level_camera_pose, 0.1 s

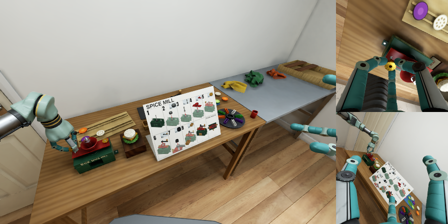R 314 205 229, -86 7 50, 50 -9 86, 142, tips 0 -82 147, 71 41 147, -71 41 147. L -429 527 395, 3 100 2, 6 -2 100, 21, tips 0 15 147, 17 -10 146, -18 -10 146. Base. Camera 668, 0 63 77, 100 0 0
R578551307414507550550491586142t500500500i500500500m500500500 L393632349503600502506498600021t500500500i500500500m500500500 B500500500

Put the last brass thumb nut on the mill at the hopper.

R578551307414507550550490586142 L392632349503600502506498600006t499494497i493503497m509507496
